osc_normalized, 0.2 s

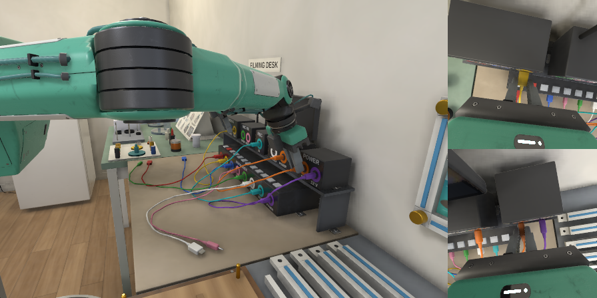R 768 -270 156, 41 0 -91, 0 -100 0, 12. L 764 209 153, 39 1 -92, 0 -100 -1, 20. Camera 361 -804 400, 34 89 -29, 94 -35 1

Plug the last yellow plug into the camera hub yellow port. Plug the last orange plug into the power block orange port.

[0.030, 0.001, 0.000, 0.000, 0.000, 0.000, 1.00, -0.003, 0.001, 0.005, 0.000, 0.000, 0.000, 1.00]
